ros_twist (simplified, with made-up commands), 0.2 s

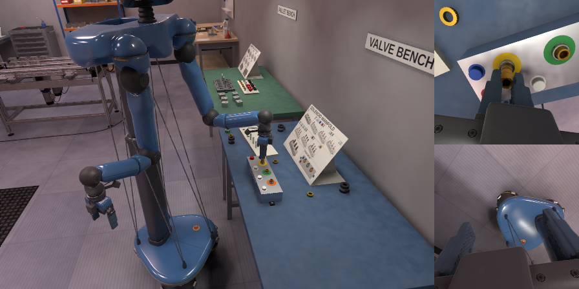R 43 -514 114, 0 0 -100, -99 12 0, 94. L 524 162 114, 0 0 -100, 0 -100 0, 17. Base. Camera 798 -1105 959, -33 79 -52, 93 37 -3

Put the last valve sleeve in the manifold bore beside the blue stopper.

right_twist: {linear: {x: 0.000, y: 0.000, z: 0.000}, angular: {x: 0.00, y: 0.00, z: 0.00}}
right_gripper: {position: 0.094}
left_twist: {linear: {x: 0.000, y: 0.000, z: -0.062}, angular: {x: 0.00, y: 0.00, z: 0.00}}
left_gripper: {position: 0.000}
cmd_vel: {linear: {x: 0.000, y: 0.000}, angular: {z: 0.00}}
